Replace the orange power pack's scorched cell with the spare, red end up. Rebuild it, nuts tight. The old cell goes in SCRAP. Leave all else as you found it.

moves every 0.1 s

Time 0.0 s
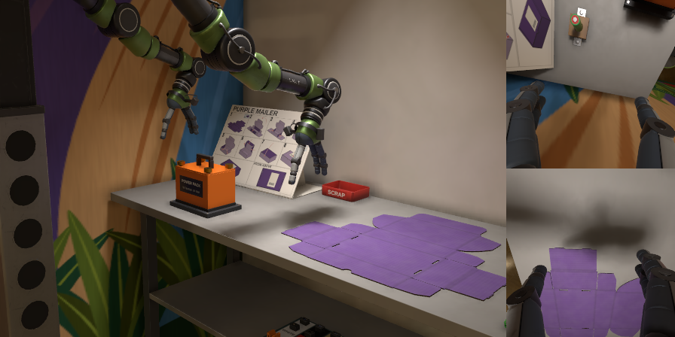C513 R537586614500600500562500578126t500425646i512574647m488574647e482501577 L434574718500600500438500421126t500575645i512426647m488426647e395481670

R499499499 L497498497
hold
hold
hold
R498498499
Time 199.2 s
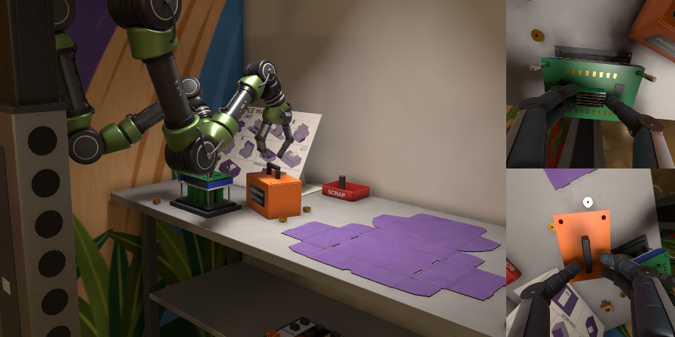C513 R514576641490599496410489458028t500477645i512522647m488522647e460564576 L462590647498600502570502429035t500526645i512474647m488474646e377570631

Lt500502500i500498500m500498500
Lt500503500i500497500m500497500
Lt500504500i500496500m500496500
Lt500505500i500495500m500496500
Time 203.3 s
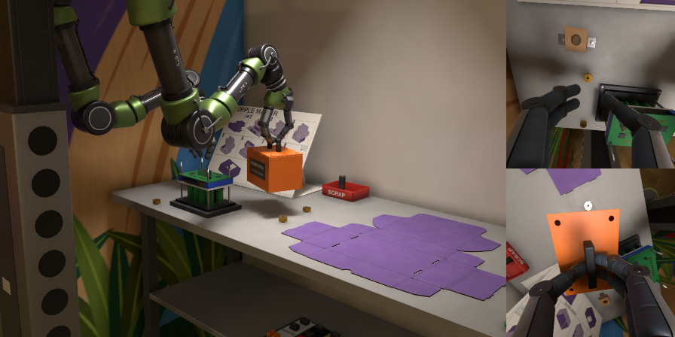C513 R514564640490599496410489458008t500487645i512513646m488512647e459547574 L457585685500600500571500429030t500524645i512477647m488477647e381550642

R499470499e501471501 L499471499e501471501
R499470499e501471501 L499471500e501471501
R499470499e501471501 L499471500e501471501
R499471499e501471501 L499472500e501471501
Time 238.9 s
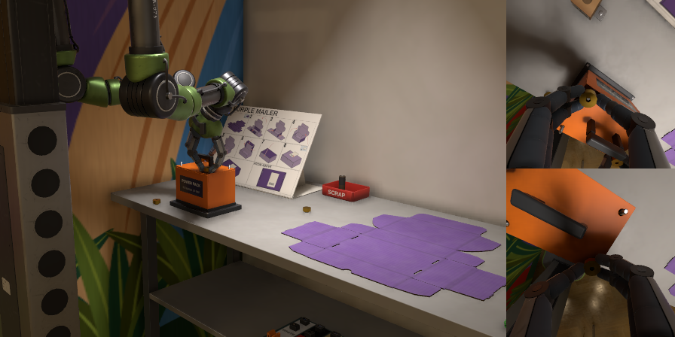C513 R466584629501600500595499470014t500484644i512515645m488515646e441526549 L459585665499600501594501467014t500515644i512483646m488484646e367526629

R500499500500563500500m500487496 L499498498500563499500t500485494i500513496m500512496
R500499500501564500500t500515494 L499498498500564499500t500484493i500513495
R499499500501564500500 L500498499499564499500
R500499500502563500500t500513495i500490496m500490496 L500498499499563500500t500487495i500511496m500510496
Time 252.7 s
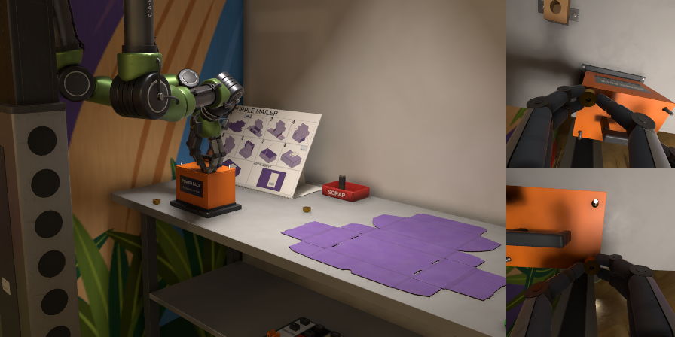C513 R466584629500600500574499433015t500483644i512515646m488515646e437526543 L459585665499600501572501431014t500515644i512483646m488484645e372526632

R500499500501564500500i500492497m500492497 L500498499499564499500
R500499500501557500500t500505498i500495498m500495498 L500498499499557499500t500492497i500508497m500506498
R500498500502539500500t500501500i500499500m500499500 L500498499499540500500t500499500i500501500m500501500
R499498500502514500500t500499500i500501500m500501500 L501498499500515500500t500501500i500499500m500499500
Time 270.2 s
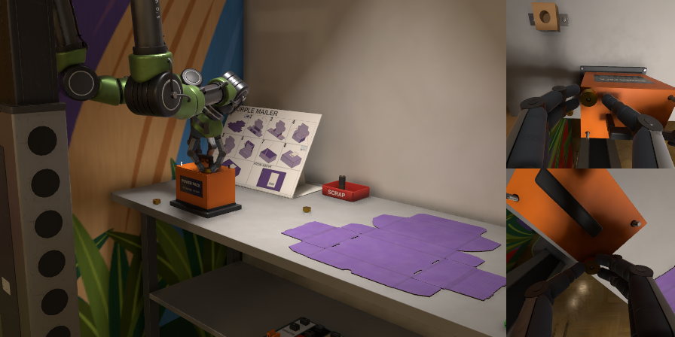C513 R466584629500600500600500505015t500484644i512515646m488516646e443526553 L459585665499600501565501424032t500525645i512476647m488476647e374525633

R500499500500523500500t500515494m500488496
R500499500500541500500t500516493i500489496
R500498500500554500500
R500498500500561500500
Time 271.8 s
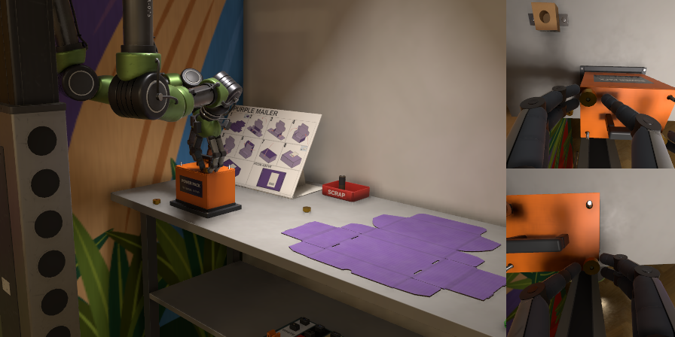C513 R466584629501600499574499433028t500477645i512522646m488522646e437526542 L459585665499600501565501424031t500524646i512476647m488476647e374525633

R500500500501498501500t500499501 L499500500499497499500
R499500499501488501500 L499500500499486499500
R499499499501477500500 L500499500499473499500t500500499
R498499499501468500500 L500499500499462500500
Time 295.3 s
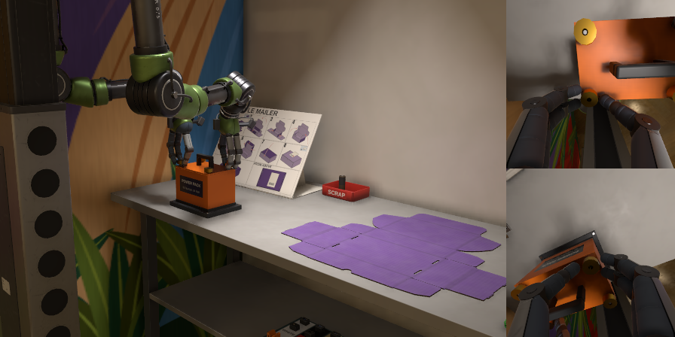C513 R481584643501600499551499414028t500476645i512522647m488521646e444526555 L444584651499600500567501425025t500521645i512479646m488479646e357526623

R499498500501436501500t500504500i500495500 L500499500500437499500i500504500
R499498500501452501500t500505500i500497500m500497500 L500499499500452498500t500498500i500501500m500501500
Rt500502499i500498499m500499500 L500499499500473498500t500493497i500505498m500505498
R499499500500504501500t500507498i500494498m500495499 L500499498500504499500t500487495i500509497m500508497
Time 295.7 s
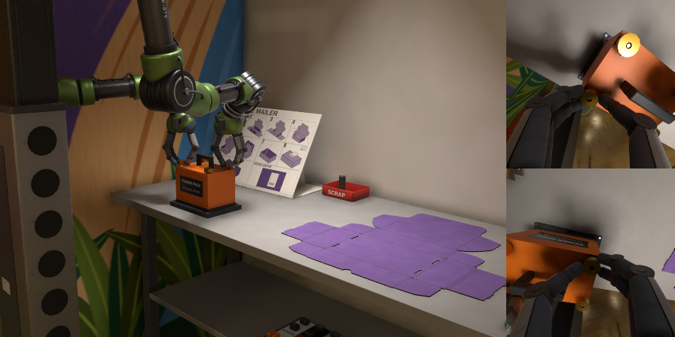C513 R481584643500600500589500455020t500481645i512518647m488517646e449525562 L444584651500600500596500472018t500519645i512483646m488483646e349525620

R499499500500532500500t500512495i500488496m500490497 L499499499500532500500t500491497i500506498m500507498
R500499500500552500500t500516493i500485494m500487495 L499499499500551500500t500490496i500508498m500508497
R500499500500561500500 L499499498500561499500t500489496i500509497m500508497
R500499500501564500500t500515494i500486495m500487495 L499499498499565499500t500487495i500510497m500509497
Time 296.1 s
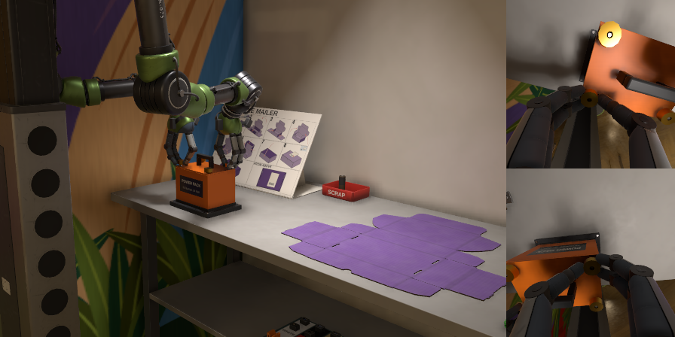C513 R481584643500600499563499423015t500483644i512516646m488515646e446526557 L444585651499600501577501436016t500517645i512484646m488485646e354526622

R500499500501565499500 L499499498499566499500t500486494i500511496m500510496
R500499499501566499500t500516493i500486495 L499498499499566500500t500485494i500512496m500511496
R500499499502564499500t500513495i500488496m500490496 L499498499499564500500t500490496i500508497m500508497
R500498500502548499500t500505499i500496499m500496499 L500498499499549501500t500496499i500503499m500503499
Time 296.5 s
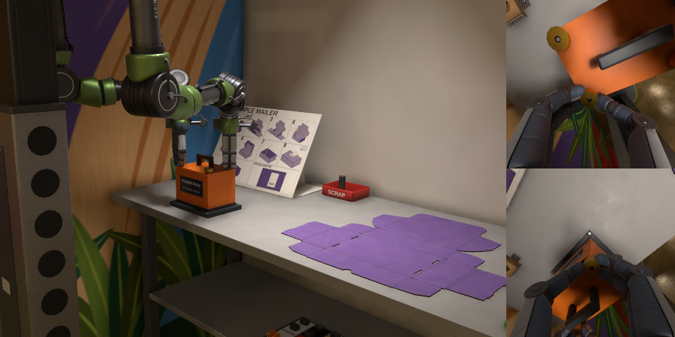C513 R481584643500600498498498400015t500483644i512515646m488515646e441526550 L444585651500600501517501401015t500517644i512484646m488485646e364526627

Rt500499500i500501500m500501500 L500498499499528501500t500501500i500499500m500499500
R499499499501496499500t500498500i500502500m500502500 L500499498499496500500t500502500i500498500m500498500
R499499499500468500500t500497500i500503500m500503500 L501499499500468500500t500503500i500497500m500497500
R499499499500449500500t500497500i500504500m500504500 L500499499500448500500t500504500i500496500m500497500
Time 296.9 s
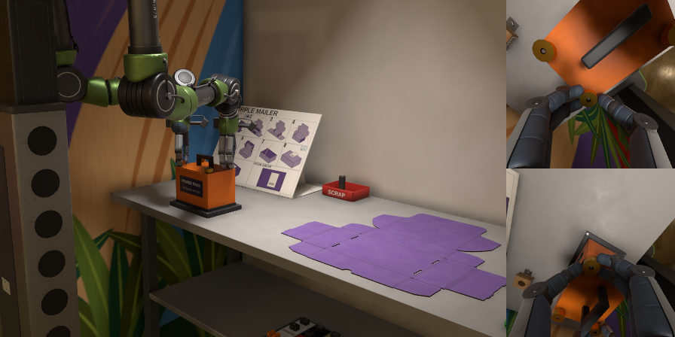C513 R481584643500600499487499401020t500480645i512518647m488517646e440526548 L444584650500600500506500400021t500519645i512481646m488482646e366526628

R498499500501439500500t500497500 L500499499500439500500i500497500
R499499501501436500500 L500499500500436500500m500498500
R499499501501434501500t500502501i500496500m500497500 L500499500500435499500t500498501i500502501m500502501
R499498501501434501500m500496500 L500499500500435499500t500497501i500504501m500504501
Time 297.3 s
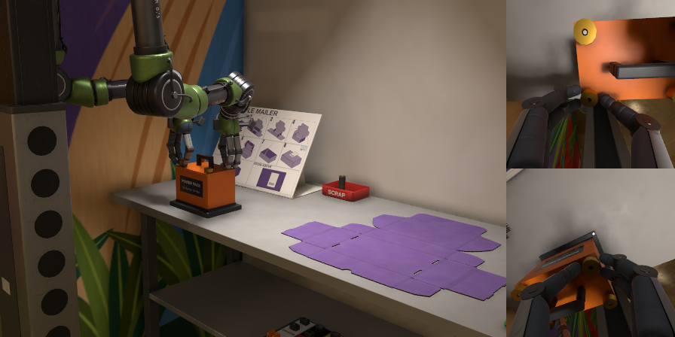C513 R481584643501600499551498414025t500478645i512520647m488520646e444526555 L444584651499600500567501425026t500522645i512479646m488480646e357526623

R499498500501436501500t500503501 L500500500500437499500t500496500m500504500
R499498500501452501500t500501500i500499500m500501500 L500499499500452498500t500498499i500502499
Rt500506498i500494498m500497499 L500499499500473498500t500492498i500506498m500506498
R499499500500504501500t500512495i500490496m500492497 L500499498500504499500t500486495i500511496m500511496
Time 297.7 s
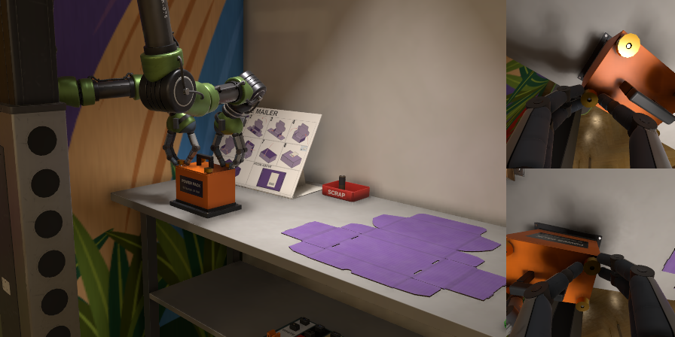C513 R481584643500600500589500455019t500481645i512517647m488517646e449525562 L445584651500600500596500472018t500518645i512482646m488484646e349525620

R499499500500532500500t500516492i500486494m500487495 L499499498500532500500t500482493i500514495m500514495
R500499499500552500500t500513494i500487495 L499499498500551500500t500486494i500512496m500511496
R500499499500561500500t500512495i500488496m500489496 L499499498500561499500t500492497i500508498m500506498
R500499499501564500500t500513495i500487496m500488496 L499499498499564499500i500507498
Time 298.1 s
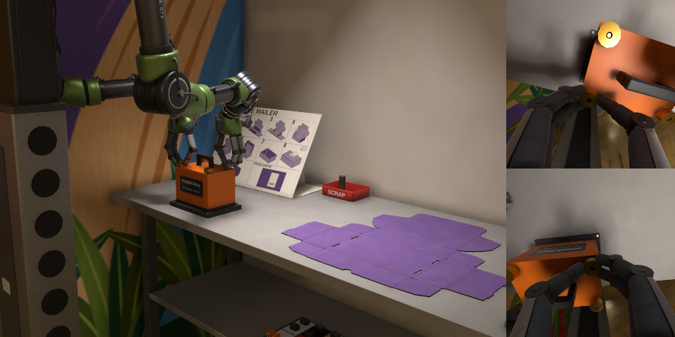C513 R481584643500600499563499423014t500484643i512515646m488515645e446526557 L444585651499600501577501436014t500516644i512484646m488486646e354526622

R500499499501565500500t500515494i500487495m500488496 L499499498499565500500t500494498i500505498m500504499
R500499499501566499500 L499499499499566500500i500505498
R500499499501564499500t500512495i500490496m500491497 L499498499499564500500t500496499i500504499m500503499
R499498500502548499500t500505498i500496499m500497499 L499498499499549500500t500498500i500502500m500501500
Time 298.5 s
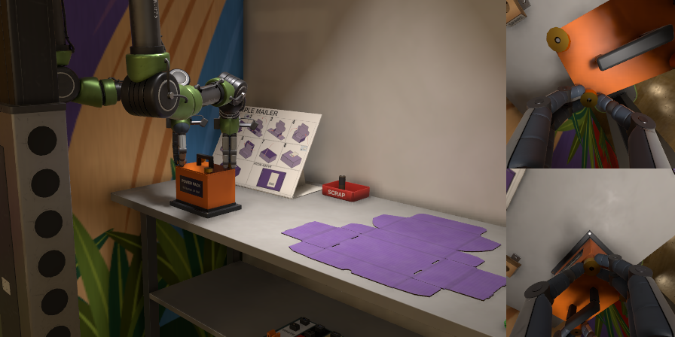C513 R481584643500600498498498400013t500484644i512514646m488514645e441526550 L444585651500600501517501401015t500516645i512483646m488485646e364526627

Rt500499500i500501500m500501500 L499499499499527500500t500501500i500499500m500499500
R499499500501496499500t500498500i500502500m500502500 L500499498500496500500t500502500i500498500m500498500
R498499499500469499500t500497500i500503500m500503500 L500499499500468500500t500503500i500497500m500497500
R498499499500449500500t500497500i500504500m500504500 L500499499500449500500t500504500i500496500m500497500
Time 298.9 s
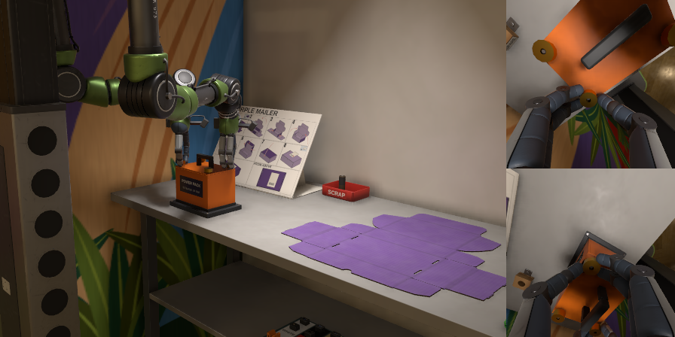C513 R481584643500600499487499401019t500481644i512517646m488516646e440526548 L444584650500600500506500400020t500519645i512481647m488482647e366526628

R498499500501439500500t500497500 L500499499500439500500t500505500i500495500m500494500
R499499500501435501500 L500499500500435500500t500504500i500497500
R499499501501434501500t500500501i500497500m500498501 L500499500500434499500t500497500i500504500m500504500
R499498501501434501500t500502502m500497501 L500500500500435499500m500505500
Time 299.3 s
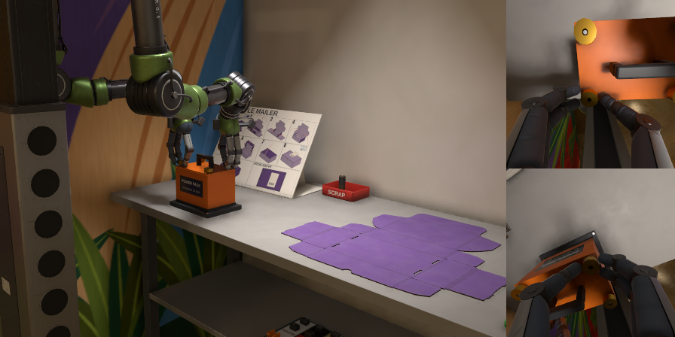C513 R481584643501600499551499414024t500478644i512519646m488519646e444526554 L444584651499600501567501426027t500522645i512478647m488478647e357526623

R499498500501436501500t500502501 L500500500500437499500i500505500m500505500
R499498500501452501500t500504500i500501500m500498500 L500499499500452498500t500499500i500502500
Rt500503499i500497499m500497499 L500499499500473498500t500493498i500505498m500505498
R499499500500504500500t500509496i500492497m500493497 L500499499500504499500t500486495i500511496m500511496
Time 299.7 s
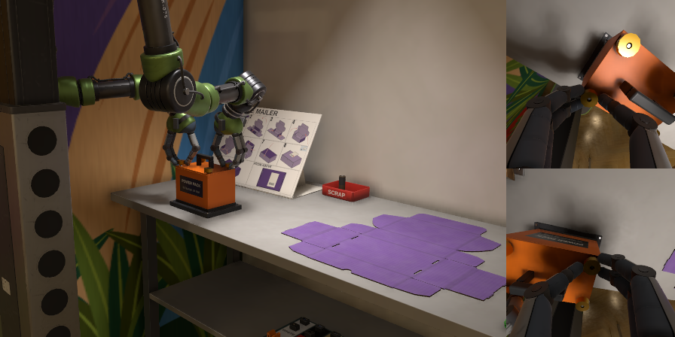C513 R481584643500600500589500455019t500481645i512519647m488517647e449525562 L444585651499600500596501473018t500518645i512483646m488483647e349525620

R500499500500532500500t500514494i500486495m500488495 L499499499500532500500t500482492i500514494m500515494
R500499500500552500500t500515493i500485494m500486494 L499499498500551500500t500484493i500513495m500512495
R500499500501561500500t500515494i500486495 L499498498500561499500t500485494i500512496m500511496
R500499500501564500500m500488496 L499498498499565499500t500486494
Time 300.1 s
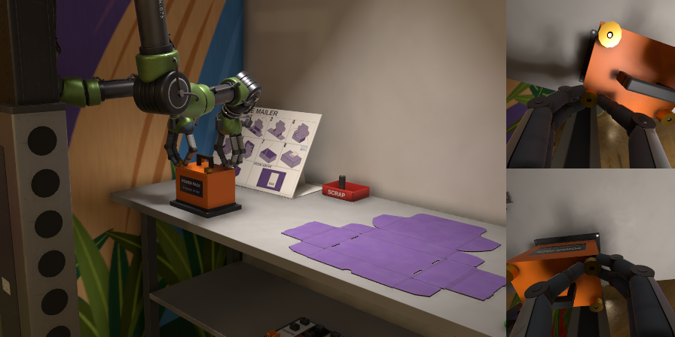C513 R481584643500600499563499422014t500484644i512516646m488514645e446526557 L444585651499600501577501436014t500516644i512484646m488486645e354526622

R500498500501565500500 L499498498499566499500i500511496m500510496
R500498499501565499500 L499498499499566500500t500487495m500510497
R500499499501564499500t500512495i500489496m500490496 L499498499499564500500t500490496i500509497m500508498
R500498500502548499500t500505499i500496499m500496499 L499498499499549500500t500496499i500503499m500503499
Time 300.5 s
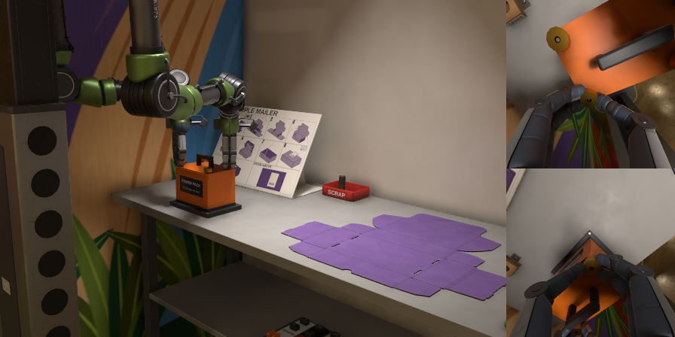C513 R481584643500600498498498400014t500483644i512515646m488514646e441526549 L444585651500600501517501401014t500516644i512484646m488486646e364526627

R500498500502527499500t500499500i500501500m500501500 L499498499499528500500t500501500i500499500m500500499
R499499500501496499500t500498500i500502500m500502500 L500499498499496500500t500502500i500498500m500498500
R499499499500468499500t500497500i500503500m500503500 L501499499500468501500t500503500i500497500m500497500
R498499499500449500500t500497500i500503500m500504500 L501499499500448500500t500504500i500497500m500497500
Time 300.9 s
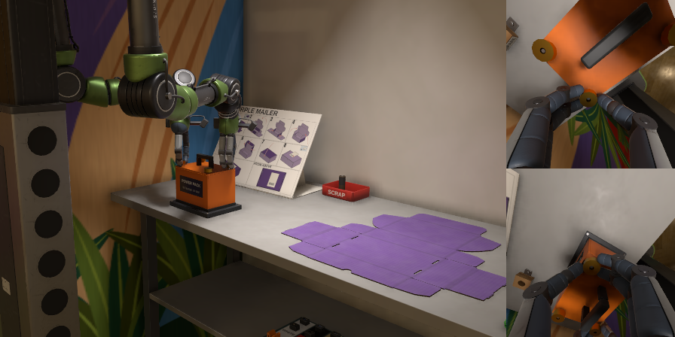C513 R481584643500600499487499401019t500481644i512518646m488516646e440526548 L444585650500600500506500400019t500518644i512481646m488483646e366526628

R498499500501439500500 L500499499500439500500t500504500i500495500m500494500
R499499501501436501500 L500499500500436500500t500504501
R499499501501434501500t500501501i500497500m500497500 L500499500500435499500t500499501i500503500m500503500
R499498500501434501500t500502501i500496500 L500499500500434499500t500497501m500504500
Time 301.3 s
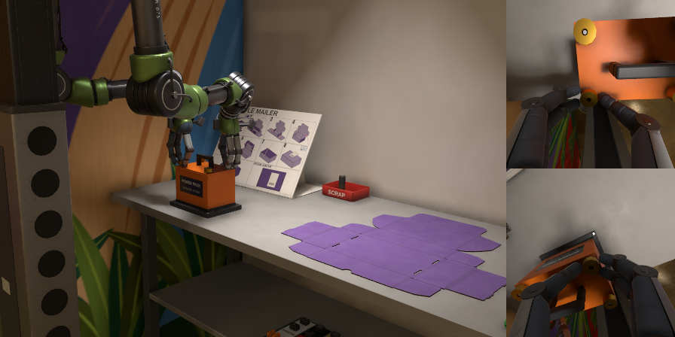C513 R481584643501600499551499414023t500479645i512520646m488519646e444526555 L444584651499600500566501425027t500522645i512478646m488478646e357526623

R499498500501436501500t500503501 L500499500500436499500t500496500
R499498500501452501500t500501500i500499500m500499500 L500499499500452498500t500499500i500501500m500501500
R499499500501470501500t500506498i500496499m500496499 L500499499500471498500t500493498i500505499m500505499
R499499500t500512495i500490497m500490497 Lt500486495i500510497m500510497
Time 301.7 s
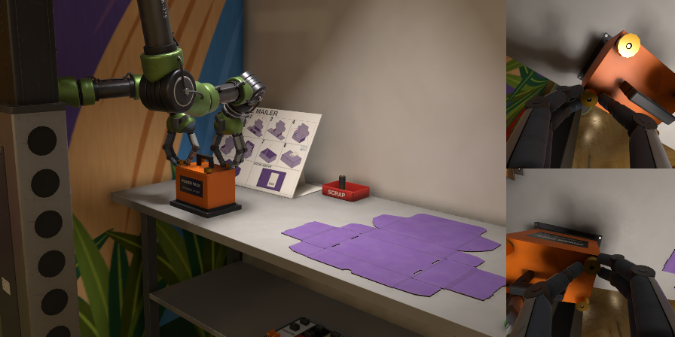C513 R481584643500600500589500455018t500482645i512518646m488516646e449525562 L445584651499600500596500473019t500519645i512482646m488483646e349525620

R499499500500495500500t500517492i500486494m500486494 Lt500481492i500514495m500514495
Rt500515494 Lt500484492
Rt500511496i500489496m500490496 Lt500484493
Rt500510497m500492498 Lt500487495i500512496m500510497
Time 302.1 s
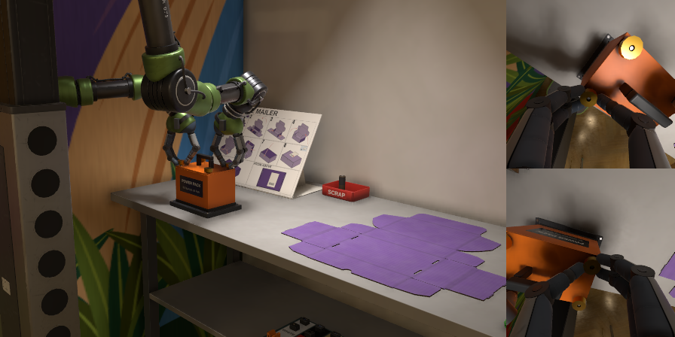C513 R481584643500600500591500459015t500483644i512517646m488515646e450524563 L445585651500600500597500477015t500516644i512483646m488485646e348525620

Lt500490497i500509497m500508498
Rm500491497
Lt500490496
Rt500509497i500490497m500492497 Lt500491497i500508498m500507498
Rt500508497i500491497 L499500500t500492497m500506498
Rm500493497 Li500507498
Rt500507498i500492498 Lt500493498m500505498
Rm500493498 Li500506498
Lt500494498
Rt500507498m500494498 Li500505498m500504499
Rt500506498i500493498
R499499500500509500500t500504498i500494498m500495498 L499500499500509500500
R499499500500527500500 L499500499500527500500
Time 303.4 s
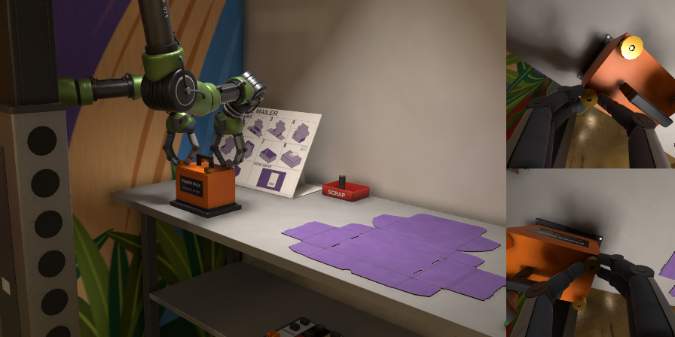C513 R481584643500600500591500458016t500483645i512517647m488515646e450524563 L445585651500600500597500475016t500517645i512483646m488484646e348525620

R499499500500546500500m500496498 L499500499500545500500
R499499500500558500500t500505498m500495498 L499500499500558500500t500493497i500507498m500505498
R499499500501563500500t500508498i500493498m500493498 L499500499500563500500t500491497m500506498
R500499500501565500500t500512496i500490496m500491497 L499500499499565500500t500490496i500509497m500507497
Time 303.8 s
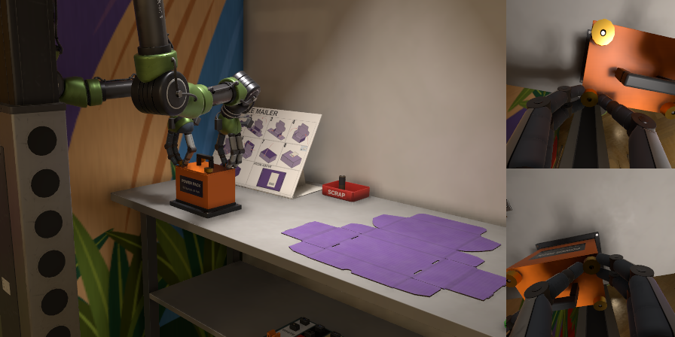C513 R481584643500600499556499417016t500482645i512516646m488514646e445526556 L444585651499600501571501430016t500517645i512483646m488485646e355526623

R500499500501565499500t500514495i500489496m500490497 L499499499499566500500t500487495i500511496m500508497
R500499499501565499500t500513495m500492497 L499499499499566500500
R500498500501557499500t500507497i500494498m500496498 L499499499499558500500t500493498i500506499m500504499
R500498500502539499500t500501500i500499500m500501500 L500499499499540500500t500499500i500501500m500501500
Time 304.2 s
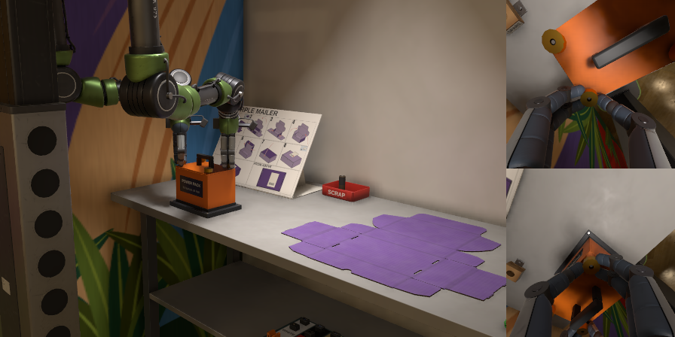C513 R481584643500600499491499400015t500482645i512516646m488513646e441526549 L444585651500600501510501400015t500517645i512483646m488485646e365526628

R500498500502512499500t500499500i500502500m500502500 L500499498499513500500t500502500i500499500m500498500
R499499499501481499500t500497500i500503500m500503500 L500500498499482500500t500503500i500497500m500497500
R499499499500457500500t500496500i500503500m500503500 L501500499500457500500t500504500i500497500m500497500
R499499499500443500500t500495500i500505500m500507500 L500500499500443501500t500504500i500496500m500497500
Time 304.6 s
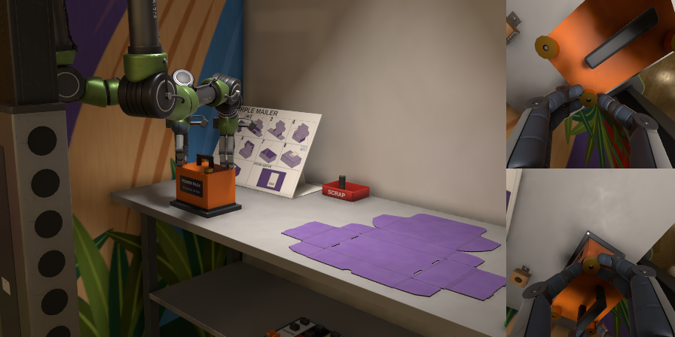C513 R481584643500600499494499400021t500479645i512519647m488516646e440526549 L444585651500600500513500401022t500520645i512480647m488481646e365526628

R499499500500437500500m500507500 L500499500500437500500i500498500m500497500
R499498501501435500500 L500499500500435500500t500502500i500498500m500497500
R499499501501434501500t500504501i500495500m500496501 L500499500500435499500t500496500i500505500m500504500
R499499500501434501500t500504501i500495500m500496501 L500499500500435499500t500496500m500504500
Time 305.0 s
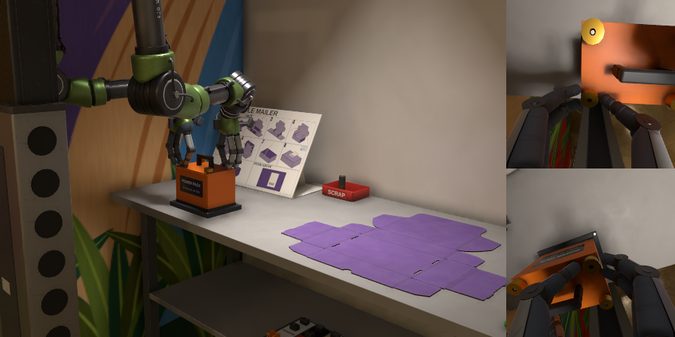C513 R481584643501600499551499414029t500476645i512523647m488522646e445526556 L444585651499600501567501426027t500522645i512478647m488479646e356526623

R499498500501443501500t500504500i500495500m500496500 L500499499500444498500i500505500
R499498500501461501500i500498499 L500499499500461498500m500501500
R499498500500488501500t500507497i500494498m500495498 L500499499500488498500t500492497i500506498m500506498
R499499500500519500500t500513494i500489496m500490496 L499499498500519499500t500488495i500509496m500509497
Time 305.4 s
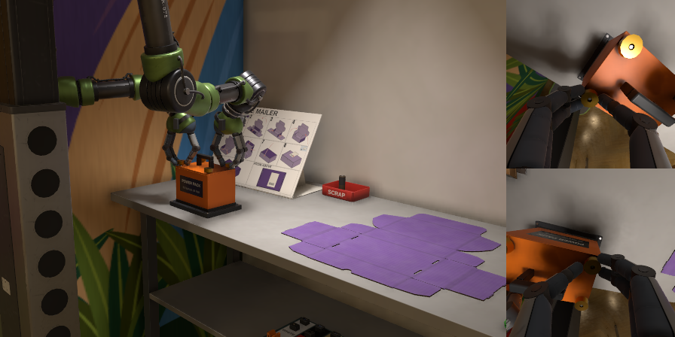C513 R481584643500600500590500456019t500482645i512518646m488518646e449525562 L444585651500600500596500473018t500518645i512483647m488484646e349525620

R499500500500543500500t500517493i500486495m500486495 L499499498500543500500t500494498i500505498m500504499
R499499500500557500500 L499498498500557500500t500494498i500506498m500503499
R500499499501563500500 L499498498500563500500t500492497i500507498m500504499
R500499499501565500500i500487496 L499498498499565499500t500491496i500508497m500505498
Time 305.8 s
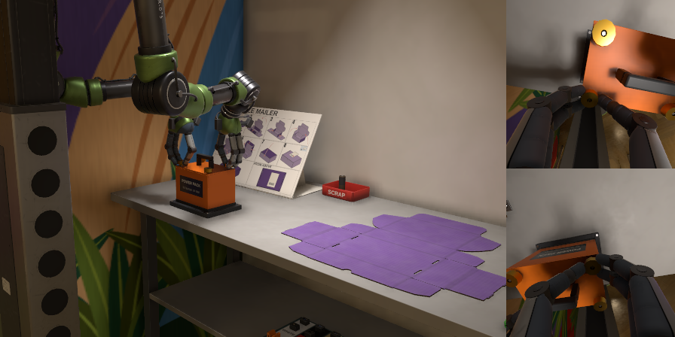C513 R481584643500600499556499417013t500485643i512516646m488515645e445526556 L444585651499600501571501430015t500517644i512484646m488486645e355526623

R500499499501566500500 L499498499499566500500t500489496i500509497m500507498
R500499499501566499500 L499498499499566500500
R500499500502557499500t500508497i500493498m500494498 L499498499499557500500t500494498i500505498m500504499
R499499500502539499500t500501500i500500499m500499500 L499498499499539500500t500499500i500501500m500500499
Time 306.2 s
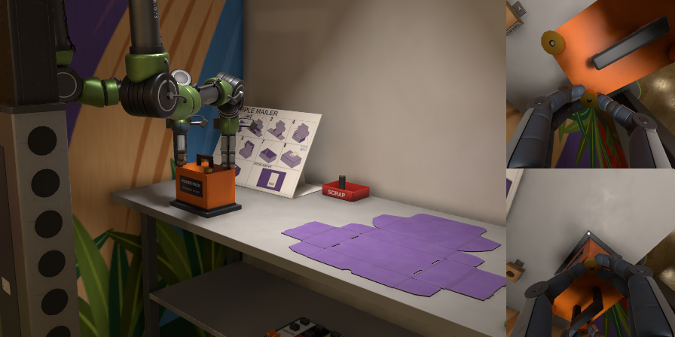C513 R481584643500600498491498400014t500484644i512515646m488514645e441526549 L444585651500600501509501400014t500516644i512484646m488486645e365526628

R499499500502512499500t500499500i500502500m500502500 L500498499499512500500t500502500i500498500m500498500
R498499499501481500500t500498500i500503500m500503500 L500499499500481500500t500503500i500497500m500497500
R498499499500458500500t500497500i500503500m500503500 L500499499500457500500t500504500i500497500m500497500
R498499500500443500500t500497500i500503500m500503500 L500500499500443500500i500497500
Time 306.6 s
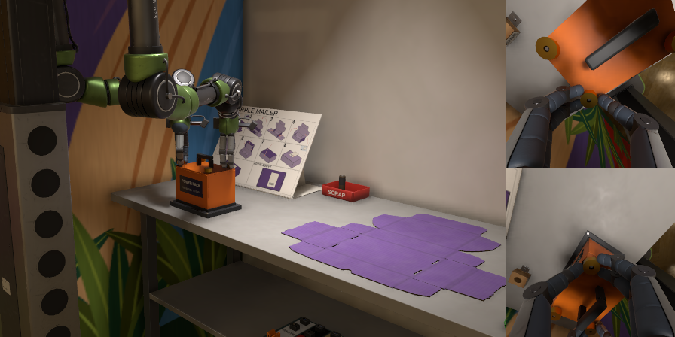C513 R481584643500600499494499400020t500481644i512518646m488518646e441526549 L444585651500600501513501401021t500519644i512481646m488482646e365526628

R498499500501437500500 L500500499500437500500t500501500m500498500
R499498501502435500500t500499499 L500499500500435500500t500501500i500497500m500497500
R499499500501434501500t500502502i500496501m500497501 L500499500500435499500t500498501i500504500m500503501
R499499500501434501500t500501502 L500499500500435499500m500503501
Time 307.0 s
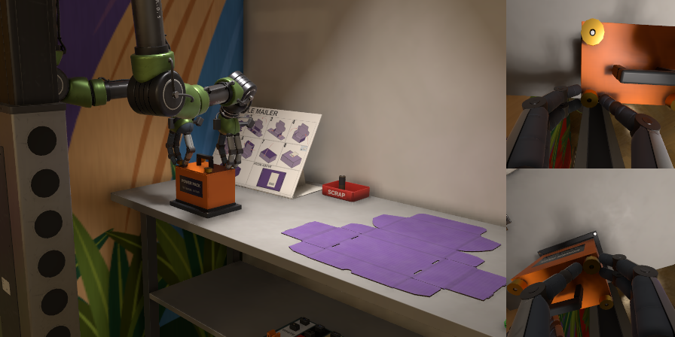C513 R480584643501600499559499419023t500479644i512520646m488519646e445526555 L444585651499600501573501432024t500521644i512479646m488480646e356526623

R499498501501443501500t500502501i500496500 L500499499500443498500t500497501
R499498500501461501500i500498499 L500498499500461498500t500499500i500501500m500501500
R499498500500488501500t500506497i500494497m500496498 L500499499500488498500t500494497i500504498m500505498
R499499500500519500500t500510496i500490496m500492497 L499499499500519499500t500487494i500509496m500510496
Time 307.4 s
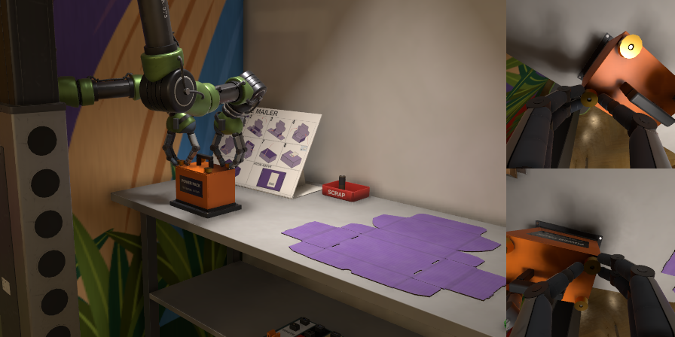C513 R480584643500600500590500456018t500482645i512518647m488517647e449525562 L444585651500600500596500473018t500518645i512483646m488483646e349525620

R500499500500543500500t500513495i500487496m500489496 L499499499500543500500t500484493i500513495m500513495
R500499500500557500500t500514494i500486495m500487495 L499499499500557500500
R500499500500563500500t500510496i500490496m500492496 L499498498500563499500t500485494i500512496
R500499500501565500500m500493497 L499498498499565499500m500511496
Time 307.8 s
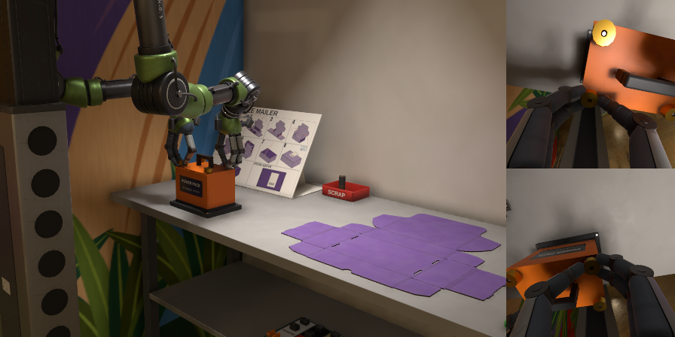C513 R481584643500600499556499417015t500484644i512516646m488515646e445526556 L444585651499600501571501430014t500516644i512485645m488486645e355526623

R500499500501566499500t500511496i500490496m500492497 L499498499499566500500
R500498500501566499500t500514494i500488495m500490496 L499498499499566500500
R500498500502557499500t500508497i500493498m500494498 L499498499499558500500t500492497i500507498m500506498
R500498500502538499500t500501500i500499500m500499500 L500498499499539500500t500499500i500501500m500501500
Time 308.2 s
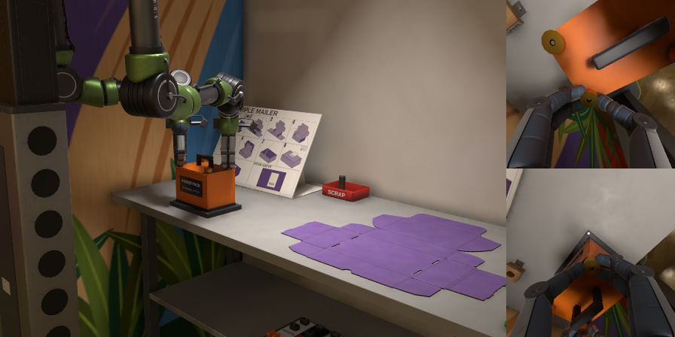C513 R481584643499600499490499400015t500483644i512516646m488515646e441526549 L444585651500600501510501400014t500516644i512484646m488485646e365526628

R499498500502512499500t500498500i500501500m500502500 L500498499499512501500t500501500i500499500m500499500
R498499500501481499500t500497500i500502500m500502500 L500499499500481501500t500502500i500497500m500498500
R498499499500457500500t500496500i500503500m500503500 L501499499500457500500t500504500i500497500m500497500
R499499500500443500500i500503500m500503500 L500499499500443500500
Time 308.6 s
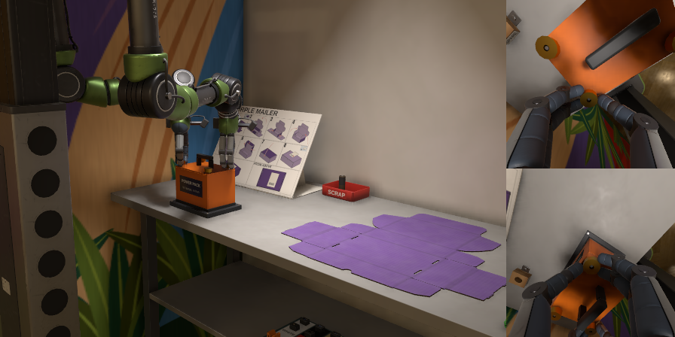C513 R481584643500600499494499400021t500480644i512519647m488517646e440526549 L444585651500600501513501401020t500519644i512481646m488482646e365526628

R499499500500437500500i500504500m500504500 L500499499500437500500t500501500
R499498501501435500500t500498501m500504500 L500499500500435499500i500498500m500498500
R498499500501434501500t500502501i500495500m500497500 L500499500500435499500t500498501i500504500m500503500
R499499500501434501500i500495500 L500499500500435499500
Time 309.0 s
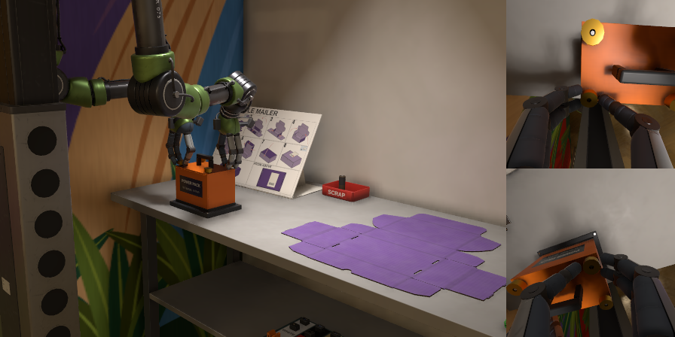C513 R481584643501600499559499419026t500478645i512522647m488521646e445526556 L444585651499600500573501432022t500520644i512480646m488481646e355526623

R499498500501443501500t500504501i500495500 L500499499500444498500t500498501
R499498500501461501500t500501500i500498499m500499500 L500499499500462498500t500498500
R499499500501488501500t500507498i500494498m500496499 L500499499500488498500t500491497i500507498m500506498
R500499500500519500500t500513495i500489496m500491497 L499499498500519499500t500485494i500512496m500512496
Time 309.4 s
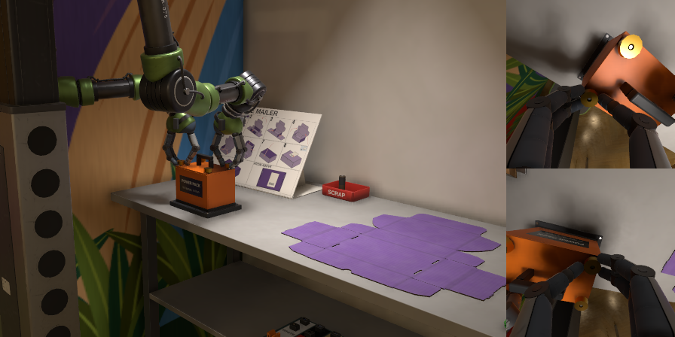C513 R480584643500600500590500456019t500482645i512518646m488518646e449525562 L444585651500600500596500473018t500518645i512483646m488484646e349525620

R500499500500543500500t500517492i500485495m500486495 L499499498500542500500t500489496i500509497m500509497
R500499500500557500500t500513494i500488496m500488496 L499499498500557500500i500510496m500508497
R500499500501563500500t500509496i500492497m500492497 L499499498500563500500i500510497m500507498
R500499500501565500500t500510496i500491497m500491497 L499499498499565500500t500491497i500509497m500506498
